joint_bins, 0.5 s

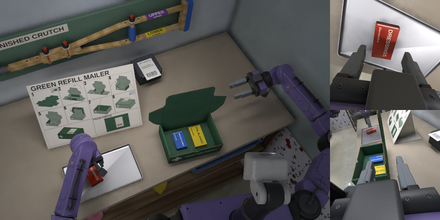R joints 94 53 89 73 13 -91 -56, 573 -170 1018, -9 96 -26, 100 9 0, 44. L joints 133 99 59 118 -44 -129 92, 380 449 880, 0 0 -100, 42 -91 0, 74. Torso joints 624. Base. Camera -110 333 2110, 50 -15 -85, -19 -98 7

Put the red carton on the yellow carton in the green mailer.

128 128 128 128 128 128 128 120 123 130 112 127 103 155 109 209 128 128 128 128
